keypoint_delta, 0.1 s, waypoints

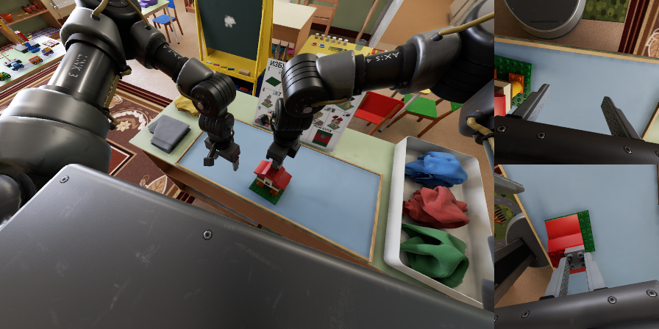R 102 477 282, 0 100 0, 56 0 83, 25. L -83 537 317, 0 100 0, -84 0 55, 83. Base. Camera 660, 0 87 49, 100 0 0

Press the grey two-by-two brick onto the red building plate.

R500499501492500487508501511 L501500500501500501499500499 B500500500
